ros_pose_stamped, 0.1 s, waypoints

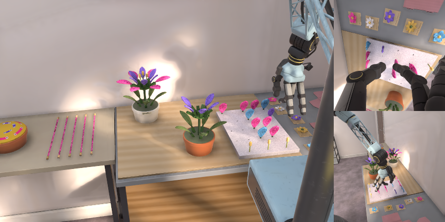R 778 -101 178, 20 13 -97, -95 -20 -23, 17, tips 0 -21 176, 30 125 157, 0 19 178, -30 125 156. Camera -433 467 864, 86 -6 -51, -9 -100 -3
pose: {position: {x: 0.7783, y: -0.1009, z: 0.1776}, orientation: {x: -0.773, y: 0.623, z: -0.041, w: 0.114}}
gripper: {position: 0.0170}
thumb: {thumb_x: 0.0000, thumb_y: -0.0213, thumb_z: 0.1758}
index: {index_x: 0.0303, index_y: 0.1245, index_z: 0.1571}
middle: {middle_x: 0.0000, middle_y: 0.0190, middle_z: 0.1785}
ring: {ring_x: -0.0303, ring_y: 0.1251, ring_z: 0.1564}

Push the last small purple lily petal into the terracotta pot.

pose: {position: {x: 0.8159, y: -0.1137, z: 0.1249}, orientation: {x: -0.729, y: 0.671, z: -0.012, w: 0.135}}
gripper: {position: 0.0167}
thumb: {thumb_x: 0.0000, thumb_y: -0.0214, thumb_z: 0.1758}
index: {index_x: 0.0303, index_y: 0.1249, index_z: 0.1574}
middle: {middle_x: 0.0000, middle_y: 0.0184, middle_z: 0.1784}
